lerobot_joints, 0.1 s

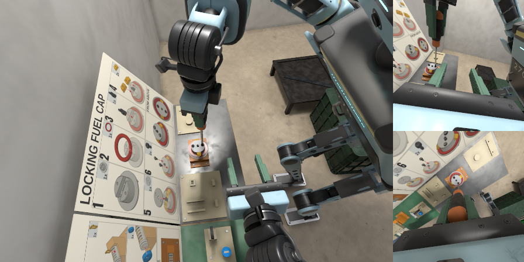R joints 159 5 -110 72 -52 87 81, 543 -4 202, 0 0 -100, -38 -92 0, 29. L joints 82 54 -36 118 -54 57 -45, 459 117 171, -1 -97 -25, -100 1 1, 54. Torso joints 290. Base. Camera 558 311 649, 0 -53 -85, -99 11 -7
{"right_j1.pos": 159.2, "right_j2.pos": 5.4, "right_j3.pos": -110.4, "right_j4.pos": 71.5, "right_j5.pos": -52.1, "right_j6.pos": 87.3, "right_j7.pos": 81.5, "right_grip.pos": 26, "left_j1.pos": 82.0, "left_j2.pos": 54.1, "left_j3.pos": -36.2, "left_j4.pos": 117.5, "left_j5.pos": -54.3, "left_j6.pos": 56.9, "left_j7.pos": -45.3, "left_grip.pos": 49, "t1.pos": 289.9, "forward.pos": 0.0, "left.pos": 0.0, "turn_left.pos": 0.0}

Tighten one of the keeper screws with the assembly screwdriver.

{"right_j1.pos": 160.2, "right_j2.pos": 4.8, "right_j3.pos": -112.5, "right_j4.pos": 71.6, "right_j5.pos": -50.4, "right_j6.pos": 85.8, "right_j7.pos": 94.5, "right_grip.pos": 0, "left_j1.pos": 82.1, "left_j2.pos": 54.0, "left_j3.pos": -36.2, "left_j4.pos": 117.4, "left_j5.pos": -54.2, "left_j6.pos": 57.0, "left_j7.pos": -45.4, "left_grip.pos": 49, "t1.pos": 289.8, "forward.pos": -0.1, "left.pos": 0.0, "turn_left.pos": 0.0}
